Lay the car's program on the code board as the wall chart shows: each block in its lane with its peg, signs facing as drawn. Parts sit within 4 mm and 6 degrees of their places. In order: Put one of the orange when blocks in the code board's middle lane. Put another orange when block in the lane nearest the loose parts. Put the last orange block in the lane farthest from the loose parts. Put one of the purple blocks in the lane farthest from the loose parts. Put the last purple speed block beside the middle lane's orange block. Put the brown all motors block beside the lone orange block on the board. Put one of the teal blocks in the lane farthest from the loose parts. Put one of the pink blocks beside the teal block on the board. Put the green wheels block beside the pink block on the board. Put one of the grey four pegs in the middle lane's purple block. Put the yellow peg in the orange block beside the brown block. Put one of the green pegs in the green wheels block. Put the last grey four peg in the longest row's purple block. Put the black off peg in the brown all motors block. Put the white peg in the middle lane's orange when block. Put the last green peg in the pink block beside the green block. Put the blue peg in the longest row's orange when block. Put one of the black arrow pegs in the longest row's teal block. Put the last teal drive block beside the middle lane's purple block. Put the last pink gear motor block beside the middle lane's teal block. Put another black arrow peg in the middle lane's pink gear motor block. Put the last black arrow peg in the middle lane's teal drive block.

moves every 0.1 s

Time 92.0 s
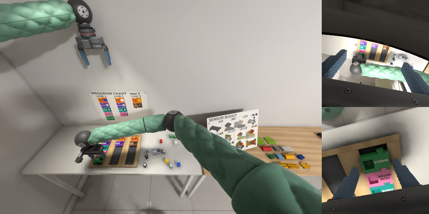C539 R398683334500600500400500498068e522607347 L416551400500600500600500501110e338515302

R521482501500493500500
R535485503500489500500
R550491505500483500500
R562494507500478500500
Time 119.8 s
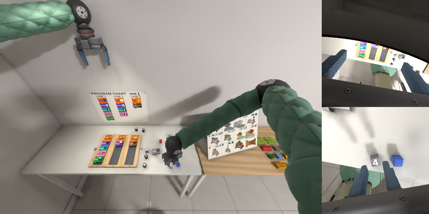C539 R518679323500600500590500544030e625564349 L414551400500600500600500501110e336515302

R501508499
R500516499
R500517499
R500514499
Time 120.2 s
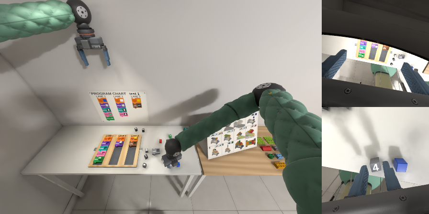C539 R518685323500600500590500544030e624568349 L415551400500600500600500501110e336515302

R501510499
R501506499
R501502499
hold
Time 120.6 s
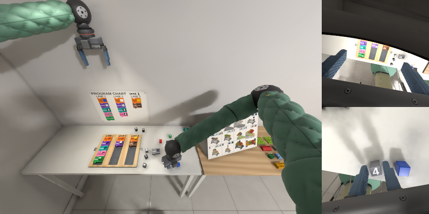C539 R518688323500600500590500544030e624570349 L415551400500600500600500501110e336515302

hold
hold
R501499499500500500470
hold
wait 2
